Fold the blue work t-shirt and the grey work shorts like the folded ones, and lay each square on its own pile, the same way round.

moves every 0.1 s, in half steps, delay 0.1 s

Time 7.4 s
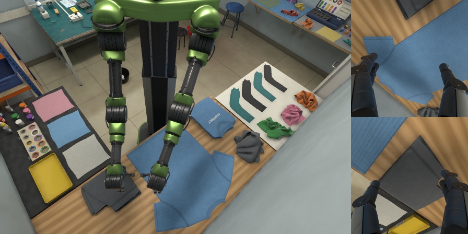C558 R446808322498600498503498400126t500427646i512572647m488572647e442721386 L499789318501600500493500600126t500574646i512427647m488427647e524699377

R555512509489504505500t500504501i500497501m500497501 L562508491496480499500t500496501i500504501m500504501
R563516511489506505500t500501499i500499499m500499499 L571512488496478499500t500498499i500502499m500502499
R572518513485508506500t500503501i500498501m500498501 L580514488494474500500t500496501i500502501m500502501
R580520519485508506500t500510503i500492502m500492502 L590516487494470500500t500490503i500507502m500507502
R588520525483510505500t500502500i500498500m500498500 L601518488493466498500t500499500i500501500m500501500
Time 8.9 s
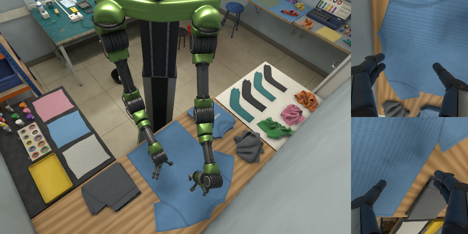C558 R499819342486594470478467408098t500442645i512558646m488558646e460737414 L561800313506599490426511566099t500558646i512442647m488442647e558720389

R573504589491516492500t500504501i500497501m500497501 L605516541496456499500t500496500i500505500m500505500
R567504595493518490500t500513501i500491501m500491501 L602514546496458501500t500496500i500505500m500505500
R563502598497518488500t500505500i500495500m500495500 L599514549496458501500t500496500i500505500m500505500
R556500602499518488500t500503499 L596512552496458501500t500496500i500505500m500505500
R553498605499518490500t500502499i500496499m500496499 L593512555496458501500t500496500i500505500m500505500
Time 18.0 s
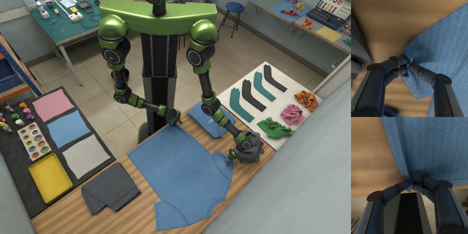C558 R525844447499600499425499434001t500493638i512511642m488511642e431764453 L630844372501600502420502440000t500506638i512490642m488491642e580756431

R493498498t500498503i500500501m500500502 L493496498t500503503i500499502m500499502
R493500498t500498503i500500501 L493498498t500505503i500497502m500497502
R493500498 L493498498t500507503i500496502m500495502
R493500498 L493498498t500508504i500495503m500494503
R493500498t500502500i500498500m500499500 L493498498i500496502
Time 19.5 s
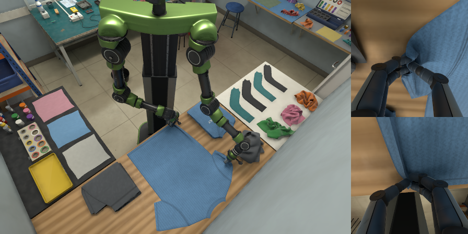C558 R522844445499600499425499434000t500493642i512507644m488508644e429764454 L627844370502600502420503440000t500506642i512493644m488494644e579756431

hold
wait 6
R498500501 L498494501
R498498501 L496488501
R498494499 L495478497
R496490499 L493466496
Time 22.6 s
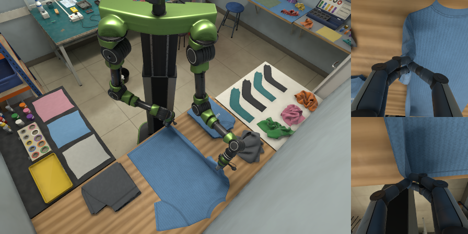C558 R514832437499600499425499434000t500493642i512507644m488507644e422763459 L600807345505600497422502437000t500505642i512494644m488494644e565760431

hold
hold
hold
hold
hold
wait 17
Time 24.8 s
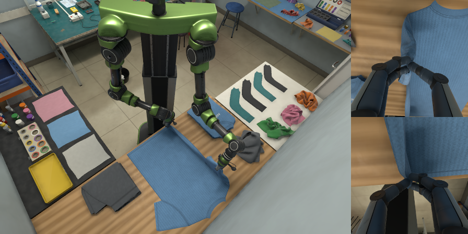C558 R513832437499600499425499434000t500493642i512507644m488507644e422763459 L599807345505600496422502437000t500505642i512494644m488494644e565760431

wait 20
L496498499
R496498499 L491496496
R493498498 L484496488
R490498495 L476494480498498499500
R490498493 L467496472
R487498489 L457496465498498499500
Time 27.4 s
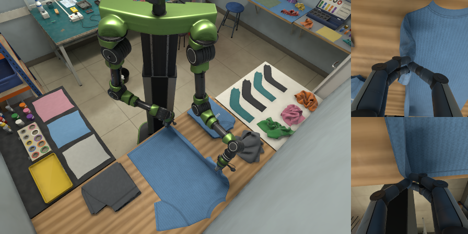C558 R513832436499600499425499434000t500493642i512507644m488507644e422763459 L597807343505600496422502437000t500505642i512494644m488494644e564760430

R484500488 L451500458498498499500
R482500487499500498500 L445506451495498497500
R479502485 L442512450
R479504485 L440518449495498497500
R479508485 L442524450
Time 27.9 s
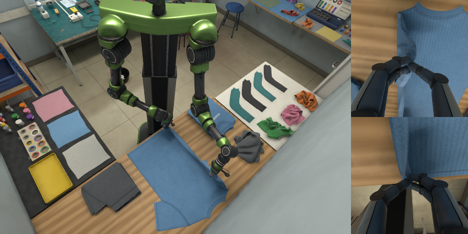C558 R510832433500600499425499434000t500493642i512507644m488507644e421762461 L587808334506600494423501436000t500505642i512494644m488494644e562759427

R482510487 L445530451496498499500
R484512486 L448536455496498499500
R484512486 L451540458496498499500
R486514487 L453546459495498497500
R487514489500500500500 L456550463
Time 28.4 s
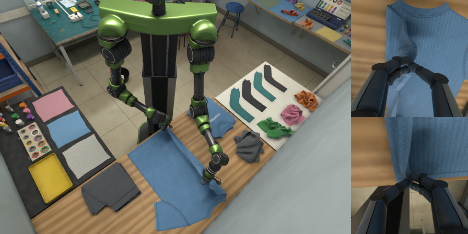C558 R506834430500600499425499434000t500493642i512507644m488507644e421762463 L575815323508599493424501435000t500505642i512494644m488494644e560758422

R487516491 L459556466
R487518491 L462558469496500499500
R490520493 L468564474
R492520494 L471564477
R492518494 L479562483498498499500
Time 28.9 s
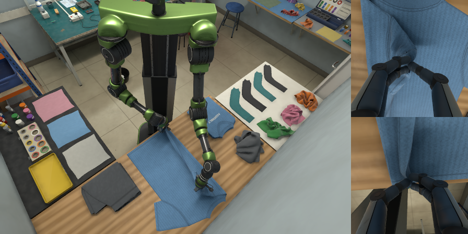C558 R503838427500600499425500434000t500493642i512507644m488507644e421762464 L567827316509599491425500434000t500505642i512494644m488494644e558755416

R493518496 L482556487
R495514497 L488548493
R498512501 L490536495
R498508501 L495526497
L498516499
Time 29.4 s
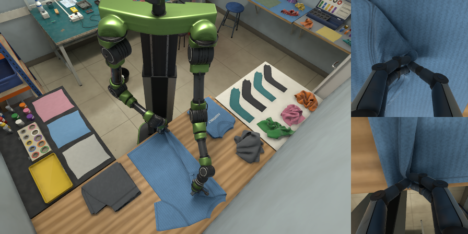C558 R502841426500600499425500434000t500493642i512507644m488507644e422762464 L563839313509599490425500433000t500505642i512494644m488494644e557752409

R498502501 L498508501
hold
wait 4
L501500502
hold
hold
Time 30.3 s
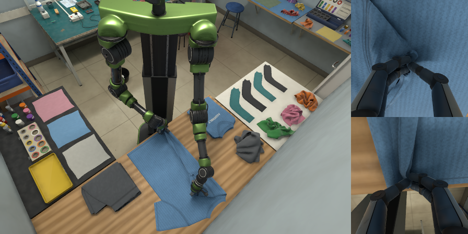C558 R502842426500600499425499434000t500493642i512507644m488507644e422762464 L563842312509599490425500433000t500505642i512494644m488494644e558751408

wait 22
R498500501t500514493i500489495m500489495 L498496501t500487493i500511495m500511495
R496502499t500509496i500493497m500493497 L496496499496500501500t500492496i500507497m500507497
R495502497t500498501i500502501m500502501 L495498497495500504500t500503501i500497500m500498500
R493502496t500490503i500509502m500509502 L493498498493500504500t500512503i500490502m500490502
R493502496t500489503i500509502m500509502 L495498495491500505500t500512504
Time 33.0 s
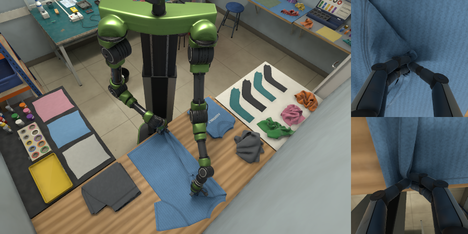C558 R501842425500600499425499434000t500492643i512508645m488509645e422762465 L562842312508599488425498433000t500507642i512492644m488492644e557751408

R490502495t500485502i500512501m500511501 L493498496491502505500t500514503i500489502m500488502
R490502495i500505501m500505501 L490498495491502505500t500506501i500494501m500494501
R487500491t500488501i500506500m500506500 L485496492491500505500t500505500i500493500m500494500
R486500487t500490501i500505500m500505500 L480496487491500505500t500503500m500496500
R481500485t500491501 L474496482491500505500t500503500i500496500m500496500
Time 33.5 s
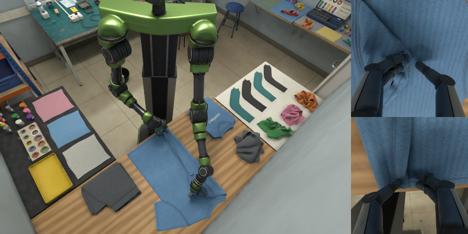C558 R499843424500600499425500434028t500475645i512520646m488520647e422762466 L560841310505598482425491434024t500522646i512480646m488480646e557752409

R476500482t500492500i500505500m500505500 L469496480493502504500t500503500i500497500m500497500
R473500477500500500500 L465496479493502504500
R470500473t500499500i500502500 L463496479491500505500t500502500i500498500m500498500
R469500471t500504499i500497499m500496499 L461496480491500505500
R467500472t500512497i500491498m500491498 L459496479491500505500t500502500i500498500m500498500
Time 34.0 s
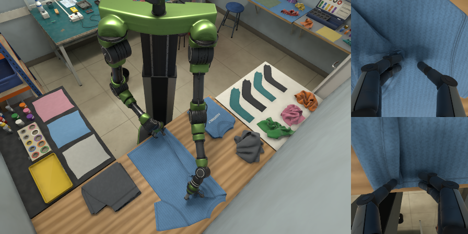C558 R494843419501600500425500434043t500466646i512526646m488526647e424762468 L553841305501597476425485435032t500525646i512476646m488476646e556751407

R466498470t500519495i500486496m500486496 L458492477491500505500
R465496471t500518495i500487497m500487497 L459490479493500504500
R464488469t500496503i500508502m500508502 L457484481494502502500
R463480467 L458478483
R463468467t500487505 L458466483498500501500
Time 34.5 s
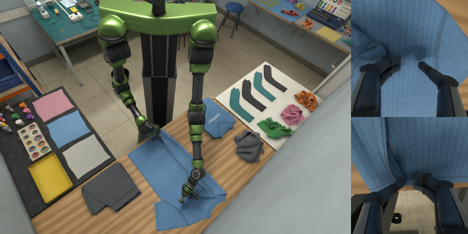C558 R486842412500600500425500434021t500479644i512518645m488518645e427762470 L544839300499596471425480436035t500527646i512474646m488474646e553749404

R464458469t500495501 L460454482
R468448474t500499499 L465446485
R471446477t500501499 L470442488
R478450481m500501500 L476448490
R484458486t500501500 L481456493
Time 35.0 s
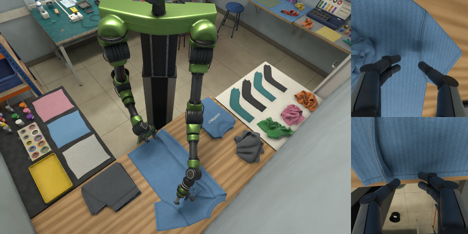C558 R479832406501600500425500434036t500472645i512526646m488525647e429762472 L536829297499596471426480436035t500527646i512474646m488474646e550750406

R489470491 L487468498
R493480496 L494480500
L496488501
R498496501
hold
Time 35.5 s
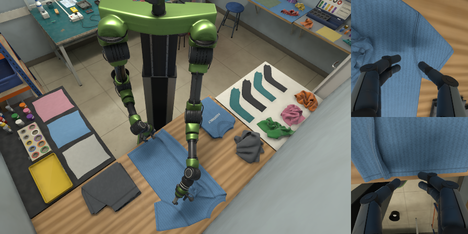C558 R477827404500600500425500434036t500473645i512526646m488526647e430762472 L534824296498596471426479436035t500527646i512474646m488474646e549751407

hold
R501498502
B501499499
B506495491
B515487475
B526477457
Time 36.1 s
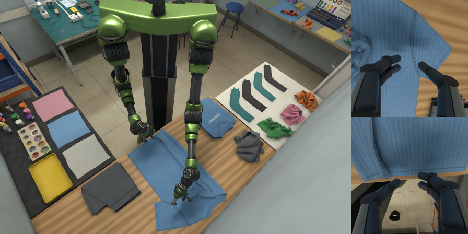C558 R475826403500600499424499435036t500473645i512526646m488526647e430762472 L531824294498596471425479438035t500527646i512474646m488474646e548751405

B534469443
B539465435
B539464433
B536467438
B530473449
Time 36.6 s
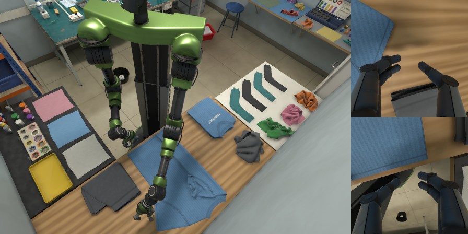C558 R443827390500600500412500453036t500473645i512526646m488526647e415762467 L474825271492596473413480455035t500527646i512474646m488474646e518751379

B520482465
B509492483
hold
hold
hold
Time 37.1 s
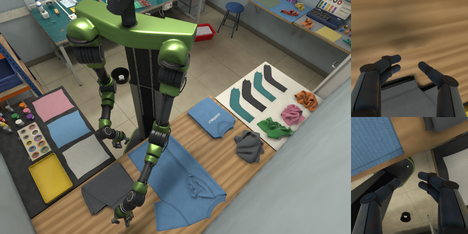C558 R430827388500600500408500460036t500473645i512526646m488526647e407762467 L451824268490596473410480463035t500527646i512474646m488474646e500751369

hold
hold
L496500501
hold
hold
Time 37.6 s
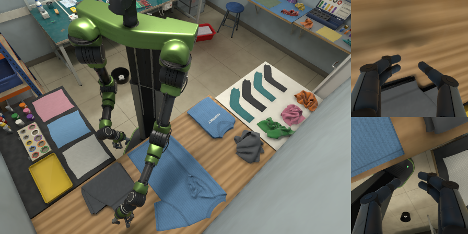C558 R430827388500600500408500460036t500473645i512526646m488526647e407762467 L451824267490596473410480463035t500527646i512474646m488474646e500751368

hold
hold
hold
hold
R502500499500502500500 L506500500500498500500
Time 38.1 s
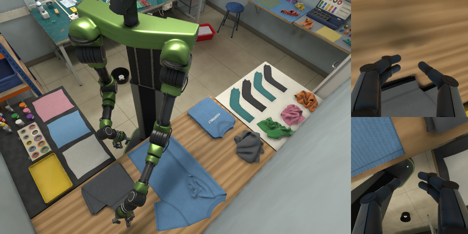C558 R431827388500600500408500460036t500473645i512526646m488526647e407762467 L452824267489596473410479463035t500527646i512474646m488474646e500751368

R504500499500504500500 L516500499502496499500
R509502495499508502500 L534502496504492499500
R514506490499512502500t500501500m500499500 L550506494505488496500
R518508484499516502500 L568508491509482495500
R522508483499520502500 L582512489511478495500
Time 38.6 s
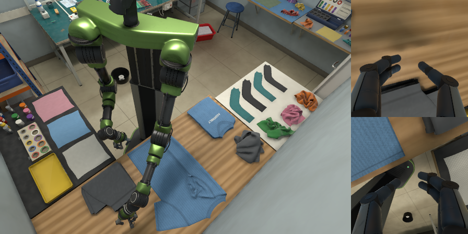C558 R432827387499600499406499465035t500473645i512526646m488526647e407762466 L457825266492596475411481457035t500527646i512474646m488474646e501751368

R524508483499522502500t500504499i500497499m500497499 L590512489512476497500
R526508482499522502500t500501500i500500501m500499500 L593512490512476497500t500499500
R528508482500522500500t500503500i500498500m500497500 L594510494511474495500t500495499i500503500m500503500
R529508484500524500500t500499500i500501500m500501500 L595508496511474495500t500499500i500499500m500500501
R531506485499524498500i500499500m500500501 L593510498509474495500i500501500m500501500
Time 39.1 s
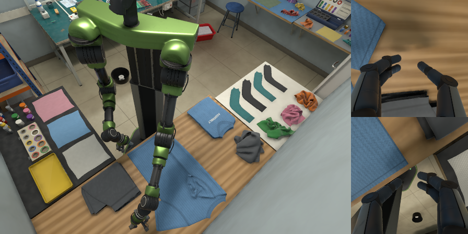C558 R437829382497600500402497480030t500476645i512524647m488523646e406763464 L477828264499598482420488441032t500525645i512475646m488475646e506750366

R531506485499524498500t500499500i500499500 L594510500509474495500t500501500
R534504486499522496500 L592510503509474495500
R532504487499522496500 L590508503511474495500
R530504489499520496500m500499499 L581506506510476497500
R526504490499518496500 L570504505508480498500
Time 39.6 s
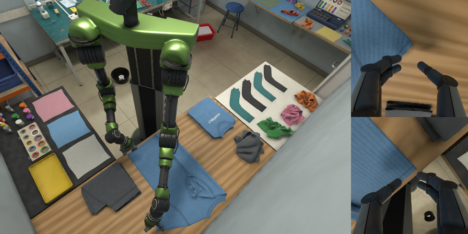C558 R444831379499600500400499497031t500475645i512524646m488524647e405763461 L497830264504599490433496426032t500525645i512475646m488476646e511750365

R519502493499512498500t500501500 L552502506505484496500
R513500496499508498500 L533500505503490497500
L516500504
hold
L501498502
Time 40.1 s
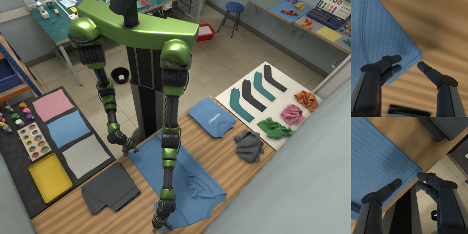C558 R448831377500600500400500505030t500476645i512524646m488523646e405763460 L506831264506600494440499420032t500525645i512475646m488476646e514750364

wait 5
L499496502
hold
hold
L499498502
hold
hold
R501502502 L500500500
R501506502 L500504500
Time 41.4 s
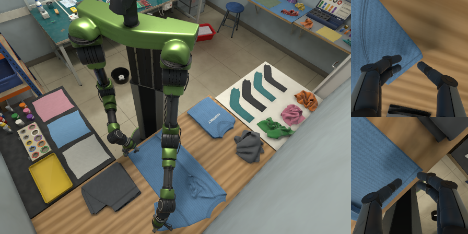C558 R448831377500600500400500505030t500476645i512524646m488523646e405763460 L506831264507600494440499420032t500525645i512475646m488476646e514750364

R498514501 L499512498501502502500
R498520501 L499520498502504501500
R498528501501500502500 L499528498503504503500
R499534502 L499532496505506503500
R498538501 L498536494503506503500
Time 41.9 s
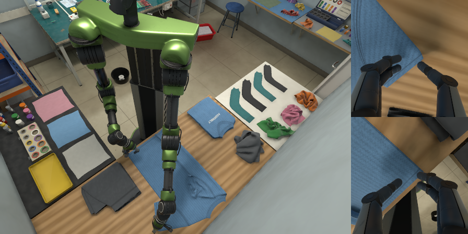C558 R448835377500600500400500505030t500476645i512524646m488523646e405763459 L506835263505600495438500421032t500525645i512475646m488476646e515748361

R499540502501502502500 L498536494503506503500
R498536501 L499534496503506503500
R499530502 L500524500
Le502430433
R501508502 L500502506502500499500e500450456
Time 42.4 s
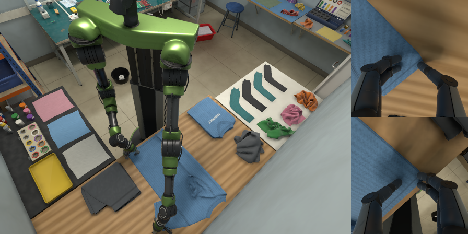C558 R447843377498600501400498506030t500476645i512524646m488523646e405764457 L505843262503600498435500424032t500525645i512475646m488476646e515736347

Le500466471
R501502502 L500498506
R499504502 L500498506e500512508
R499506502t500499501m500500501 L500500506
hold
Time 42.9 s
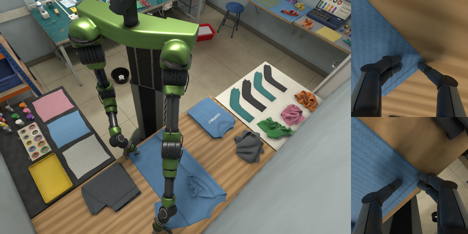C558 R448844377499600500400499506030t500476645i512524646m488523646e405764457 L505843262503600498435501424032t500525645i512475646m488476646e515730342

hold
hold
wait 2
R501506502t500501500i500499500m500498500 L501498504t500498500i500501500m500501500e502492491
R502506501t500507498i500495499m500495499 L504498505t500491497i500507498m500507498e502484487
R504506501t500514495i500489497m500489497 L504500505t500482494i500513496m500513496e503494495
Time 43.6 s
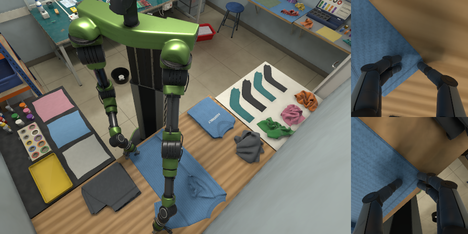C558 R448844377499600500400499506028t500477645i512523646m488522647e405764457 L506843263503600498435501424030t500524645i512476646m488476646e515731343

R505504503t500520492i500484495m500484495 Lt500477490i500518494m500518494e501514512
R505504503t500519491i500484494m500484494 L502498506i500515495m500515495
R505500503t500513495i500488496m500488496 L504496507t500489496i500511497m500511497
R505500503t500505499i500494499m500493499 Lt500495500i500507499m500507499
R505498503t500502501m500496500 L503496510t500494499
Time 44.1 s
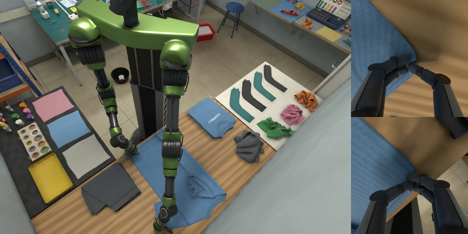C558 R449844377498600501400498506000t500498637i512506641m488506641e405764456 L506844263503600499435501424000t500504638i512491642m488492642e516734345

R505500503t500502501i500497500 L502496508i500508498m500508498
R504500501t500500502i500499501m500499500 L503498510t500493498
R504500501t500489506i500506504m500507504 Li500508497
R504500501t500493504i500503502m500503502 L504496507t500490496i500510496m500510496
R505500503t500501500i500497500m500497500 Lt500489495i500512495m500511495
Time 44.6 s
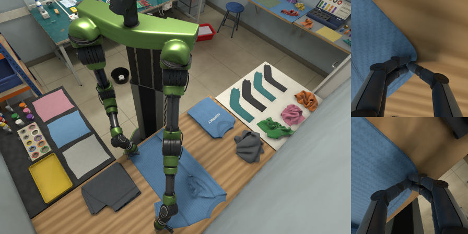C558 R450844377499600500400498506000t500493642i512508644m488507644e405764456 L507844264503600498435501424000t500504640i512492644m488492644e516738349

R505502503t500511495i500491497m500491497 L503498510t500489494m500512495
R505502503t500516491i500487494m500487494 L502498508t500488494i500513495m500513495
R504500501t500515492i500488494m500488494 L504498507
R504500501m500489495 Lt500487493i500513494m500513494
Li500513494
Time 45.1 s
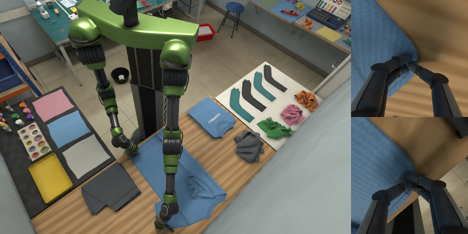C558 R451844377498600500400498506000t500499640i512503643m488503643e405764455 L508844265503600498435501424000t500504641i512493645m488493644e516741352

Rm500489495 Lt500486493m500513494
Rt500493505i500503503m500504503
Rt500495505i500502503m500502503
R499500502i500501503m500501503 Li500514494
Rt500500502i500498502m500499502
Rt500502501i500497501m500498501
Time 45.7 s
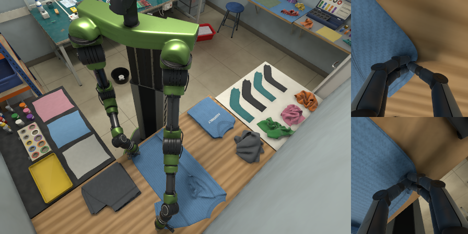C558 R451844376499600500400499506000t500496644i512504646m488504645e405764455 L508844265503600498435501424000t500504641i512492645m488493645e516741352

Ri500496500m500497501 Li500514493
R499504502t500502499i500497499m500498499 L499496504m500514493
R502498506t500512494i500489495m500490495 L502490506498502499500
R505490509t500520488i500483491m500484491 L505482509495502497500
R507482510t500522486i500481489m500482490 L510476512493500496500
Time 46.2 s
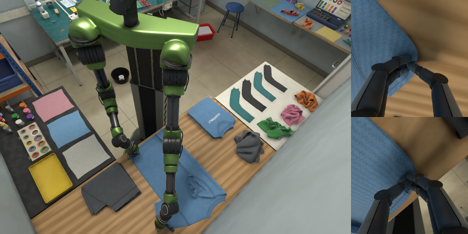C558 R451843377498600500400498506000t500497644i512502647m488502646e405764455 L508843265503600498435501424000t500504641i512493645m488494645e516742353

R507476510i500482490 L510474514493500496500
Rt500519488 L508480512
R504490505
L501496502498500499500
R500498500
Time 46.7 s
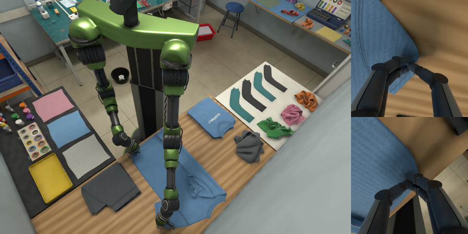C558 R453840378498600500400498506000t500499643i512501646m488501646e404764457 L510839267506600494434499425000t500504641i512493645m488494645e516749363

hold
hold
hold
hold
hold
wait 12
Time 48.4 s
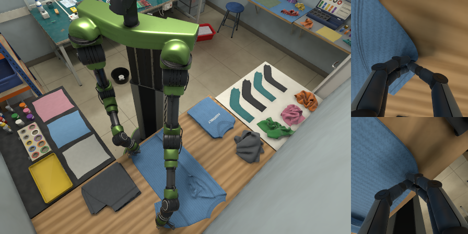C558 R453840378498600500400498506000t500499643i512501646m488501646e404764457 L510839267506600493434499425000t500504641i512493645m488494645e516749363

hold
Lt500487493
Lt500487493
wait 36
R501498504500498500500 L502492506
R503496503498496499500 L507486510
R506492507498492499500 L513474517498500499500
R507488510497488497500 L521464523
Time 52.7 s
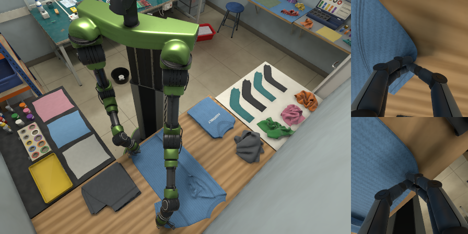C558 R453840378499600500400499505000t500499643i512501646m488501646e404764457 L510839267506600493434499424000t500502641i512497643m488493645e517750364

R510486514496484495500 L529454529497502497500
R511484516496480495500 L533448536497502497500
R513484515494480493500 L536446540496502495500
R513484515495478495500 L538444539496502495500
R513484515495478495500 L540446538
